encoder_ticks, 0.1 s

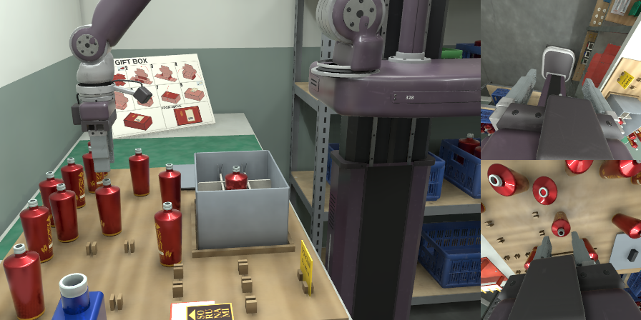R joints 90 40 35 62 0 42 0, 60 -663 988, 0 0 -100, -100 0 0, 42. L joints -31 36 -12 130 0 26 31, 350 12 1072, 0 0 -100, 0 -100 0, 94. Torso joints 839. Base. Camera 912 -492 1277, -94 11 -33, 11 99 0
3072,2503,2450,2758,2046,2529,2047,42,1695,2453,1909,3531,2047,2346,2403,94,839,0,0,2048

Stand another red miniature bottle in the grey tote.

3072,2517,2452,2751,2046,2519,2048,42,1695,2453,1909,3531,2047,2346,2403,94,839,0,0,2048
